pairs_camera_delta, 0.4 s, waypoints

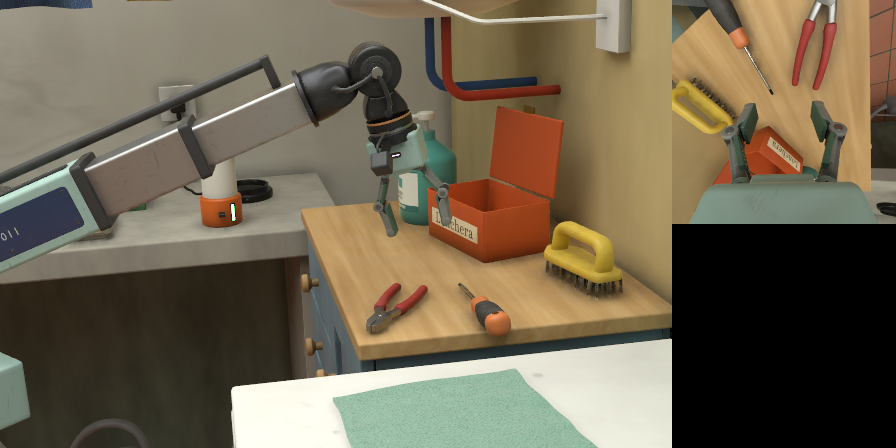R 117 -2 1356, 29 91 29, -93 20 30, 68. Base. Camera 483, -5 -96 -28

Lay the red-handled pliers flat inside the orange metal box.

position x=-48 y=+53 z=-55 rotation rx=+0.1 ry=+4.7 rz=+15.1 grip=-1 | base forward=+0 left=+0 turn_left=+0.0
